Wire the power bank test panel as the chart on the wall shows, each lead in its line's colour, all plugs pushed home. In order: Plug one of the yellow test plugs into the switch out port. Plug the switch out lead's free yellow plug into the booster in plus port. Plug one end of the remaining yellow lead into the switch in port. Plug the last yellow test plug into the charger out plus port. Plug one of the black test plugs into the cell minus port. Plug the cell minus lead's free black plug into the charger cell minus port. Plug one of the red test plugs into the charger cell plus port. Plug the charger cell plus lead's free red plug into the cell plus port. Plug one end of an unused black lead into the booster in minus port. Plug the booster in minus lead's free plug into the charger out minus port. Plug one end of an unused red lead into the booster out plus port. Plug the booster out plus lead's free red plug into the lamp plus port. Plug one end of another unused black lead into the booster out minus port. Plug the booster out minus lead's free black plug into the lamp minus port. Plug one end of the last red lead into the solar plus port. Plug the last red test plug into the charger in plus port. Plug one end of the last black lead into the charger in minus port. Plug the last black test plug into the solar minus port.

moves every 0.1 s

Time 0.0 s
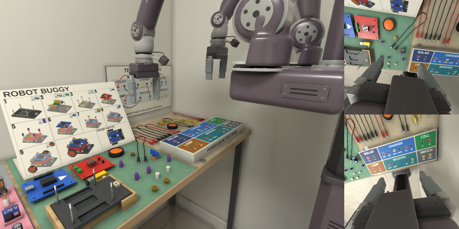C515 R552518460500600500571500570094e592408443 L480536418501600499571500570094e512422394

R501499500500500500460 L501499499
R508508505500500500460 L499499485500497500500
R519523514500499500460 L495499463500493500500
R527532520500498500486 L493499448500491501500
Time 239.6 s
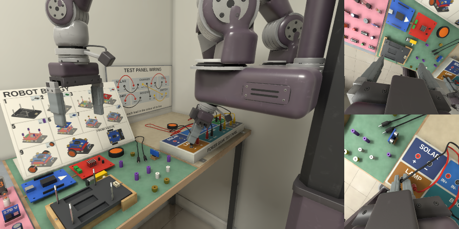C515 R521574416461592499496500600011e535453417 L449536360500600500547500588094e490422357

R502512500
R502514500
hold
hold
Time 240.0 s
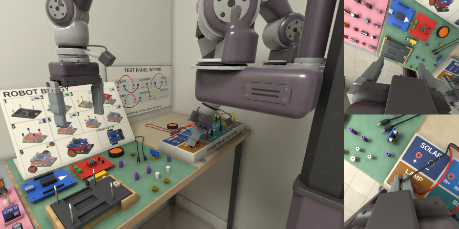C515 R521577416459591499496500600011e535456416 L449536360500600500547500588094e490422357

R502505500
R501502500
hold
hold
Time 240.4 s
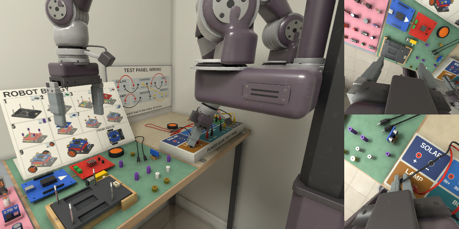C515 R521577416460592499496500600011e535456416 L449536360500600500547500588094e490422357

hold
hold
R502500501
R502498501
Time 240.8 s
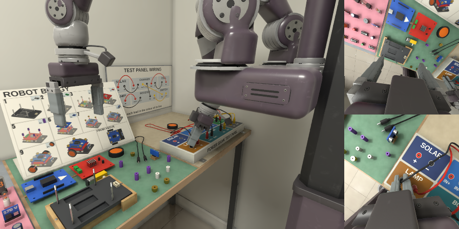C515 R521577416460592498496500600011e535456417 L449536360500600500547500588094e490422357

hold
hold
hold
R502498501500500500510
R502498501500500499508
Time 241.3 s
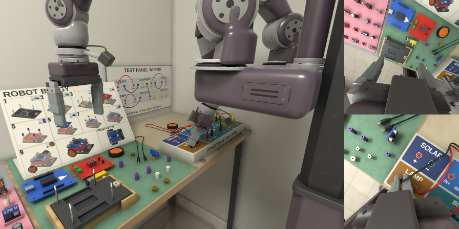C515 R521577416460592498496500600019e535456417 L449536360500600500547500588094e490422357

hold
hold
R501498499501500496500
R503495500501500489500
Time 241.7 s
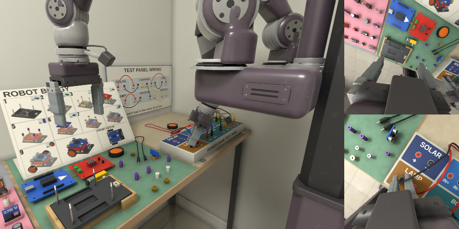C515 R522576416463593499496500600019e535454417 L449536360500600500547500588094e490422357

R505490500501500484500
R506484500501500481500
R502475505501500485500
R497466514501500492500
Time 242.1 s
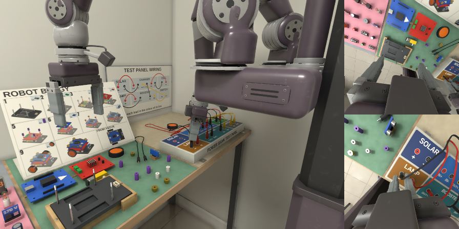C515 R523570417486599500496500600019e536444417 L449536360500600500547500588094e490422357

R492469527501503497500
R488483541500510498500
R486495550500515497500e506501535 Le499500500
R485500554500516497500
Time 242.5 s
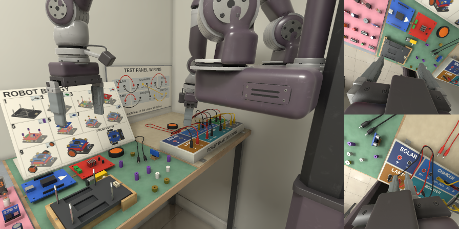C515 R518561432490600502507499600019e539437429 L449536360500600500547500588094e490421357

R486500555500517497500
R486500555500517498500
R487503554500517498500
R487508552499517498500
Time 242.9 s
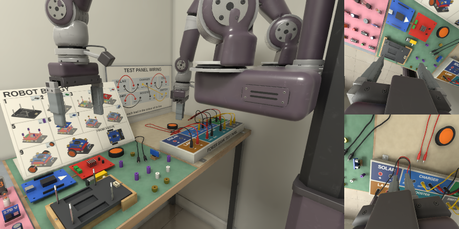C515 R512562454495600502531500595019e539441443 L449536360500600500547500588094e489421357

R488517548499517498500
R490528542500517497500
R492533534500516498500
R495530526500514499500
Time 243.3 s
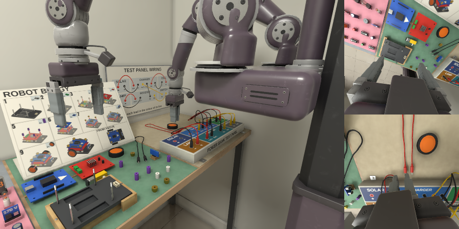C515 R507573472499600500553500585019e536455455 L449536360500600500547500588094e490421357

R497521516500510499500
R499509508
R501502502
hold
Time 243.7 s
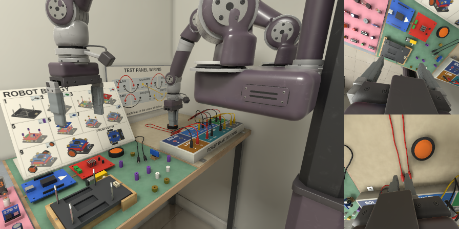C515 R505578476501600500560500580019e535461458 L449536360500600500547500588094e490421357

hold
hold
R505514497500501501500
R508526494
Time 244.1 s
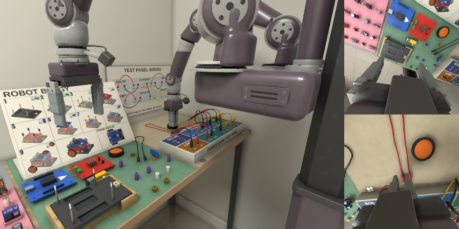C515 R506580475500600500560500580019e535462458 L449536360500600500547500588094e490421357

R507526495
R503517498
R502509499
R501504499
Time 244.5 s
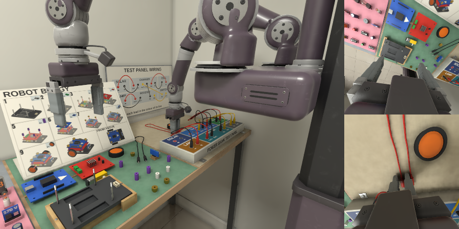C515 R508589474500600500561500579019e534469458 L449536360500600500547500588094e490421357

hold
hold
R501499500500500500497
R501499500500500500496
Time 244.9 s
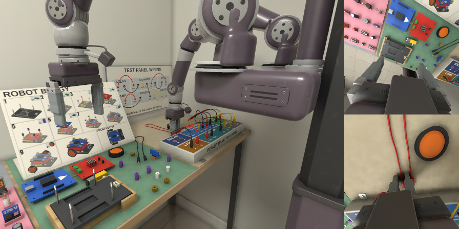C515 R507589474500600500561500579016e534470458 L449536360500600500547500588094e490421357

hold
R501499500500500500497
hold
R501499500500500500497
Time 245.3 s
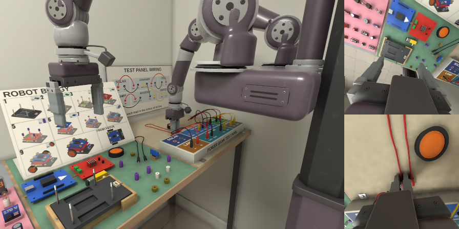C515 R507589474500600500561500579012e534470458 L449536360500600500547500588094e490421357

hold
hold
R502496500
R501480500
R501462500500500501500
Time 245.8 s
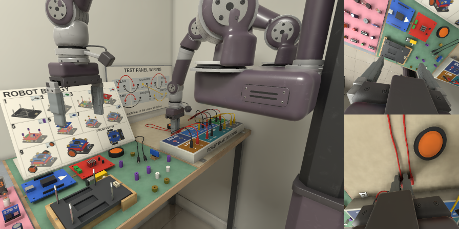C515 R507586474500600500561500579011e534467458 L449536360500600500547500588094e490421357

R501453500501499502500
R499454499502498503500
R490461491502497503500
R480471482501497503500
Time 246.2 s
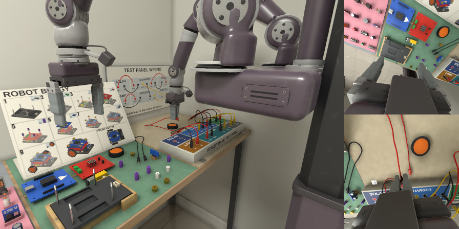C515 R505567473496600503559500581011e538450454 L449536360500600500547500588094e490421357

R472484475501497504500
R468495470501497504500
R467499467501497504500
R469501466500497505500
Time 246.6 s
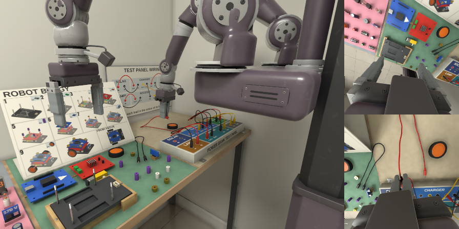C515 R492564461490599504555502583011e533449445 L449536360500600500547500588094e490421357

R481511467500496505500
R493522470500496505500
R505533477501497505500
R511538486501497505500
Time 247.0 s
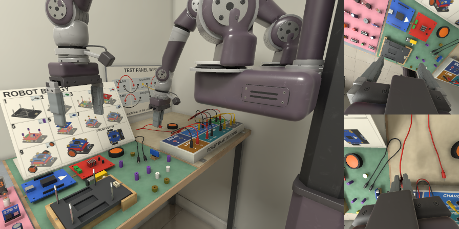C515 R487572448484599505551504586011e529455437 L449536360500600500547500588094e490421357

R511531491500498504500
R509519495500499503500
R508507496
R508498495
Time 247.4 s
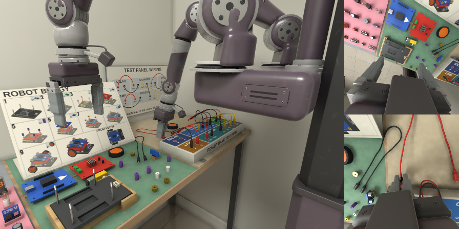C515 R491582446480598505549506587011e528462437 L449536360500600500547500588094e490421357

R507493496
R509492496
R512491495
R513492494
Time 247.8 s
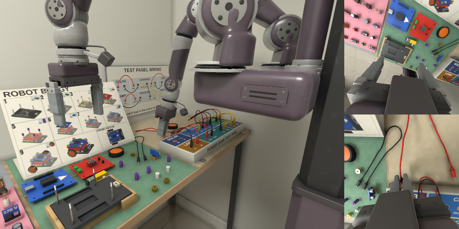C515 R492578445478597505549506587012e529458436 L449536360500600500547500588094e490421357

R513493493499500499509
R509493494
R507495496
R504495498
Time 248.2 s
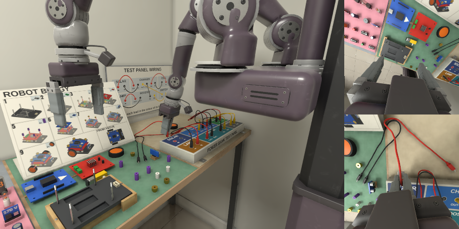C515 R496576443479598505549506587012e531455435 L449536360500600500547500588094e490421357

R502487500
R502479499500498500500
R508481491501492499500e501480495 Le501500500
R517487480502486499500e498482489 Le501501500
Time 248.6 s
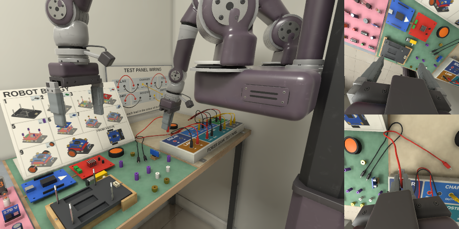C515 R498569441479598504544505589012e533448433 L449536360500600500547500588094e490422357

R520494474502483500500e497488485 Le501501500
R519500473502483500500
R513506480503482499500
R507509490503483499500
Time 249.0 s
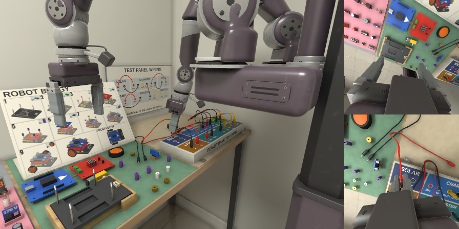C515 R505569431479598503520501598012e532446428 L449536360500600500547500588094e490422357

R503506497502490500500
hold
hold
hold
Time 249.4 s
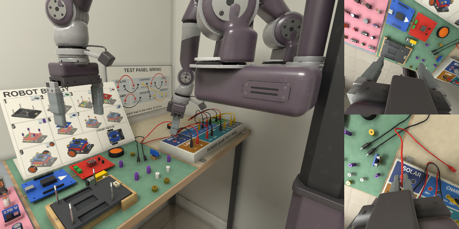C515 R505571430479598503511499599012e532447427 L449536360500600500547500588094e490422357

R499501500500500501490 Le504503500
R498503501499500502500
R499503501499500502500
R500502500
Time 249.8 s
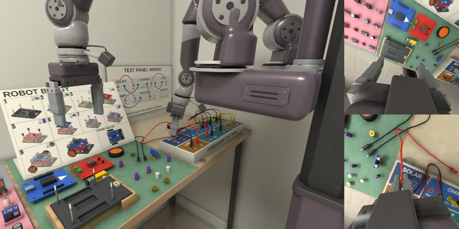C515 R504572430477597502511501599011e532449428 L449536360500600500547500588094e491423357

R501504500
R501505500
R502507500
R502510501
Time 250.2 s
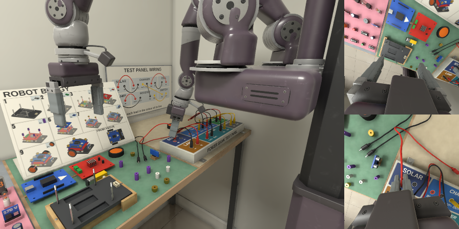C515 R504574430477597502511501599011e531451428 L449536360500600500547500588094e491423357

R502513501
R502514500
R502512500
hold
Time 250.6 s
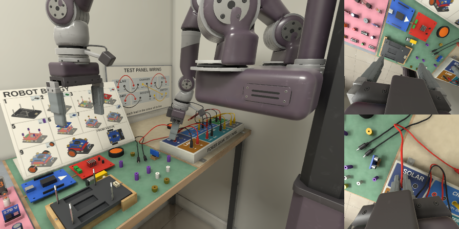C515 R504577430477597502511500599011e530453428 L450536360500600500547500588094e491423357

R502506501500500500500
R502503501
hold
hold
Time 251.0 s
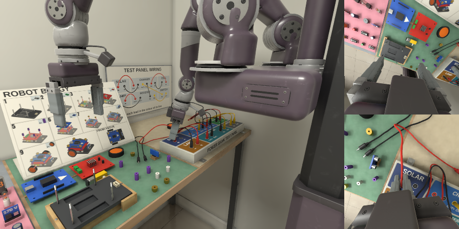C515 R504577430477597502511500599011e531453428 L449536360500600500547500588094e491423357

hold
hold
R501500500
R501498500
hold
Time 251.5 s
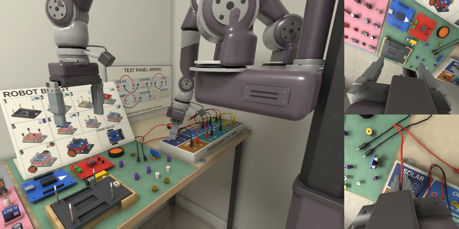C515 R504577430477597502511500599011e531453427 L449536360500600500547500588094e491423357

hold
hold
R501498500500500500510
R501498500500500500508
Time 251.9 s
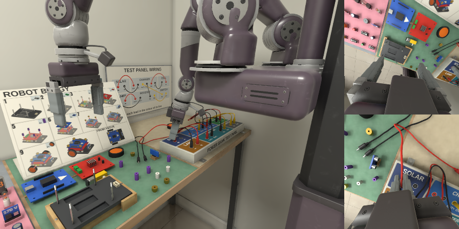C515 R504577430477597502511500599011e530453427 L449536360500600500547500588094e491423357

hold
hold
R502494500
R502484500
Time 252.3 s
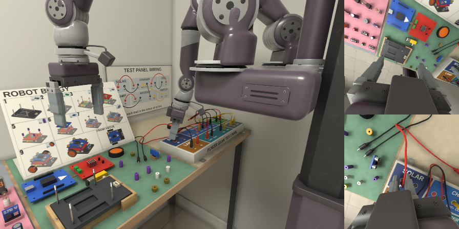C515 R504575430477597502511500599019e531452427 L449536360500600500547500588094e491423357

R500472504
R500464511501499499500
R501469523503494498500
R505483537505486495500
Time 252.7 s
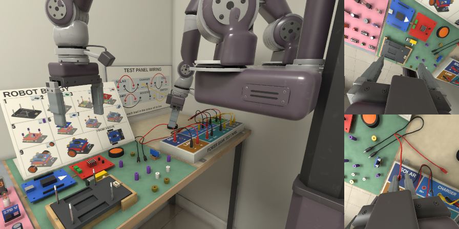C515 R504563435478597503508498600019e536441430 L449536360500600500547500588094e491423357

R507495542505483493500
R506499536503485494500
R505500529502488495500
R505500527502489496500
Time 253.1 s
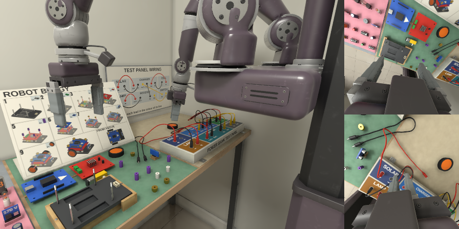C515 R506562449486599505486493599019e536440440 L449536360500600500547500588094e491423357

R507502528502488496500
R508505530501487495500
R508507532500486495500
R506516532500483495500
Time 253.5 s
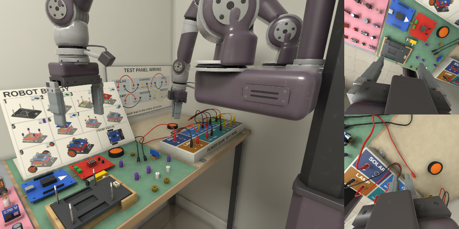C515 R508564462491600503467494594019e537443449 L449536360500600500547500588094e491423357

R506528529500480494500
R506533524499480494500
R505529518499483496500
R504519510499488498500
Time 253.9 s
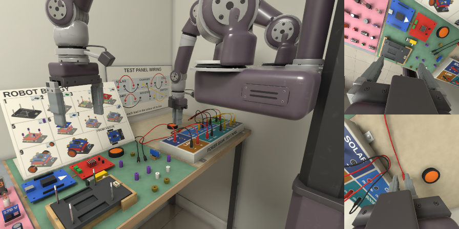C515 R510576472499600500442499581019e535456458 L449536360500600500547500588094e491423357

R503508503
hold
R501499500501500500500
R501499500
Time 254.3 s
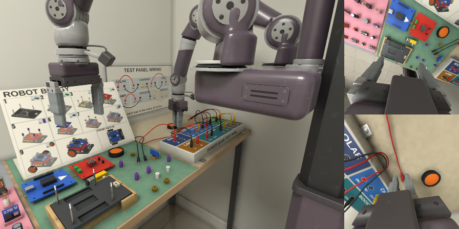C515 R511578473500600500438500578019e534458459 L449536360500600500547500588094e491423357

hold
hold
R504508501
R509521504500501500500
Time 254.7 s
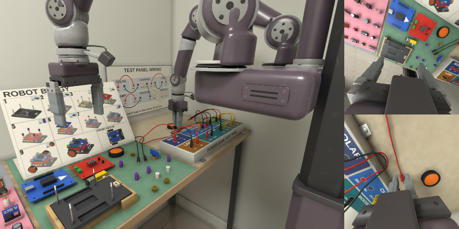C515 R511580473500600500438500578019e534459459 L449536360500600500547500588094e491423357

R509526505
R505520503
R502512500
R501506499500500500497
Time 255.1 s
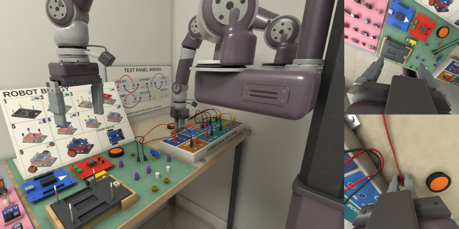C515 R513589475500600500439500579019e534467461 L449536360500600500547500588094e491423357

R501501499500500500496
R501499500
R501499500500500500497
hold
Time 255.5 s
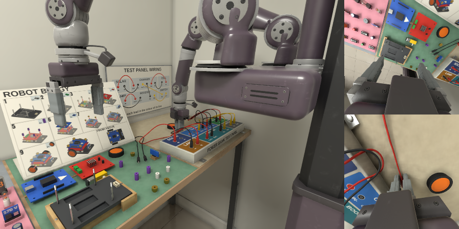C515 R513589475500600500439500579012e534467461 L449536360500600500547500588094e491423357

R501500500500500501497
hold
R501500500500500500500
hold
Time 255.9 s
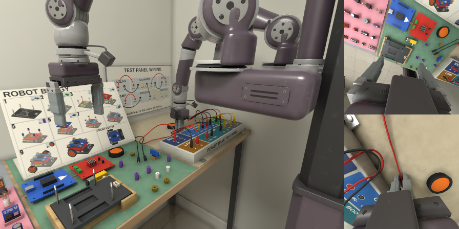C515 R513589475500600500439500579011e534467461 L449536360500600500547500588094e491423357

R501496500500503500500
R501492500501507501500
R501488501501516503500
R500487501502528505500
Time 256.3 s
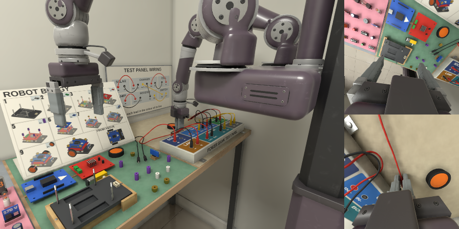C515 R513586475498600501448498586011e534464461 L449536360500600500547500588094e491423357

R500487501502535505500
R500487501501537506500
R500489501500537507500
R501491502500537507500
